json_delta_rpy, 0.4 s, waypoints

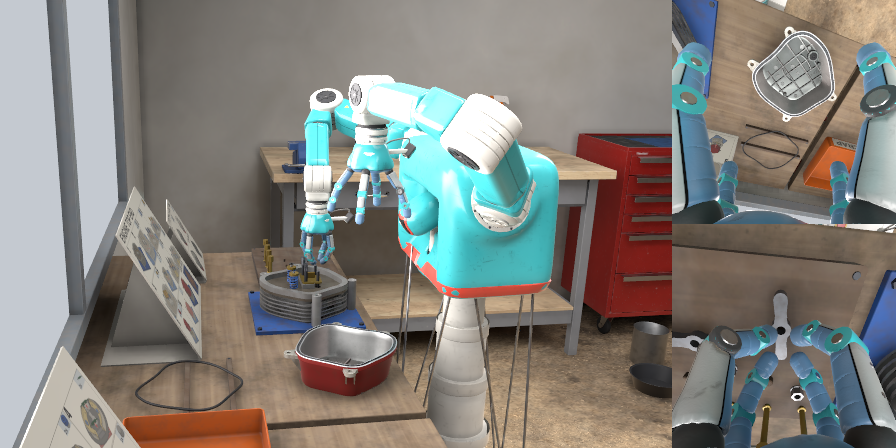R 317 -254 881, -1 0 -100, 63 77 -1, 19, tips 0 -16 124, 16 0 123, 0 16 123, -16 0 124. L 299 240 1140, -1 1 -100, -90 43 1, 126, tips 0 73 123, 73 0 123, 0 -73 123, -73 0 123. Base. Camera 600 1528 1469, -18 -95 -26, -98 17 3

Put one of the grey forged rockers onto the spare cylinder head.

{"right": {"position": {"x": -0.3, "y": -4.0, "z": -3.8}, "rotation": {"roll": -0.2, "pitch": 0.0, "yaw": 0.1}, "grip": 0.18, "thumb": {"thumb_x": 0.0, "thumb_y": -3.0, "thumb_z": 0.0}, "index": {"index_x": 3.1, "index_y": 0.0, "index_z": 0.0}, "middle": {"middle_x": 0.0, "middle_y": 2.9, "middle_z": 0.0}, "ring": {"ring_x": -2.9, "ring_y": 0.0, "ring_z": 0.0}}, "left": {"position": {"x": -0.1, "y": 0.1, "z": -0.1}, "rotation": {"roll": 0.2, "pitch": 0.0, "yaw": 0.8}}, "base": {"forward": 0.1, "left": -0.1, "turn_left": 0.0}}
